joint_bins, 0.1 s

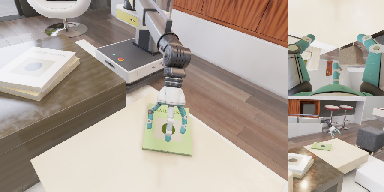R joints -58 274 274 -10 -58 -39, 662 928 224, 43 37 -82, -25 93 28, 119, tips 0 -67 146, 58 33 147, -58 33 147. Torso joints 255. Camera 1007 1145 712, -54 -53 -65, -74 67 6

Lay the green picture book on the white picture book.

128 128 128 128 128 128 213 128 128 128 128 128 128 128 128 128 120
